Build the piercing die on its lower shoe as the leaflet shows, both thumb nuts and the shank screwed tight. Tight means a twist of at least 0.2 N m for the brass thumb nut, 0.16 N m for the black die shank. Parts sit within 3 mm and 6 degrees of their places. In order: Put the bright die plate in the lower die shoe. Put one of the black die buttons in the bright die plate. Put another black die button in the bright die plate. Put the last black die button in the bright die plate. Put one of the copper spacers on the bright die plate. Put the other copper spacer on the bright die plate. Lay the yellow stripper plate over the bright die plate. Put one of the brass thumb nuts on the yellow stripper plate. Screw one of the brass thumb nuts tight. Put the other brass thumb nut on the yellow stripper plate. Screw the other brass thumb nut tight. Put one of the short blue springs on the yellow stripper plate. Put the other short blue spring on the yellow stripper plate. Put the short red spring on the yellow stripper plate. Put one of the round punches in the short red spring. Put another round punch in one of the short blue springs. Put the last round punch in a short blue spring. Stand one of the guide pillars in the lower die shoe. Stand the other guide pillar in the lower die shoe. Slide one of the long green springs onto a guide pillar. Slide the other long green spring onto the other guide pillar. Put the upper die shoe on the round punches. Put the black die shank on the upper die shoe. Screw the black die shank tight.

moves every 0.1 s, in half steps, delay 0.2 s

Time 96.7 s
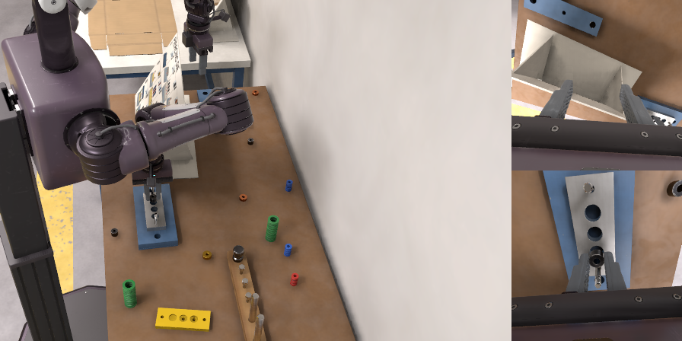C545 R450842550500600500402500479019e501729517 L476784634500600500547500412062e403699642

R499504497
R499502497
R499502497
R499504497
R499506497
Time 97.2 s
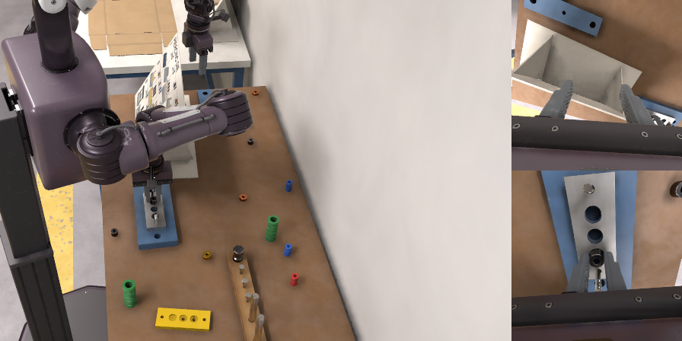C545 R451844550500600500402500479019e500731517 L476784634500600500547500412062e403699642

R499506497e497500505
R499506497
hold
hold
hold
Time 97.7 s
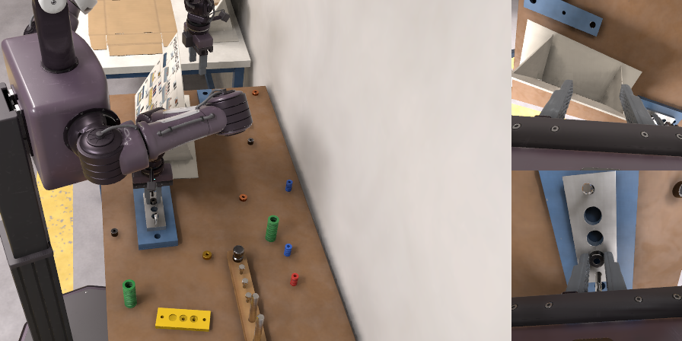C545 R451846550500600500402500479019e500731518 L476784634500600500547500412062e403699642

R499498497500500500510
R499498497498500499509
hold
hold
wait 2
R497492496
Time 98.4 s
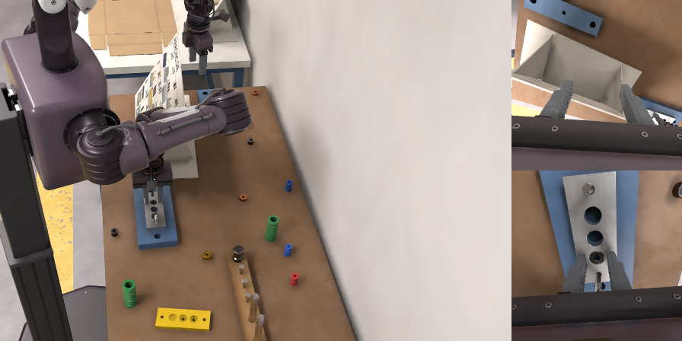C545 R451846550501600499402500479029e500731518 L476784634500600500547500412062e403699642

R497480496
R514466487502498501500
R539454468502494501500
R562450446500490500500
R579454430500488500500e528438393
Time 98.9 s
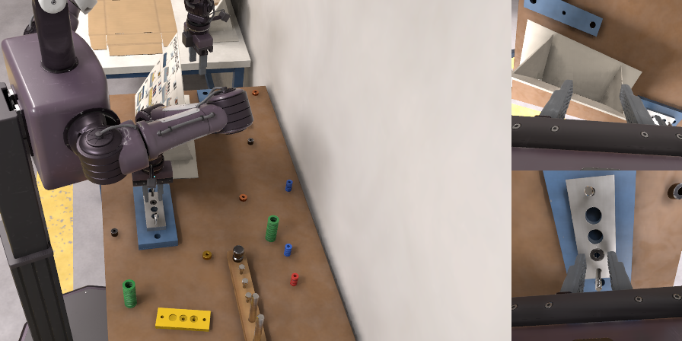C545 R452841549500600500402500479028e501728515 L476784634500600500547500412062e403699642

R589460424500486500500e526460367
R590464423500486500500e522502336
R590470422500486500500e507526330
R591472421498486499500e488530336
R591474421498486499500e471518361
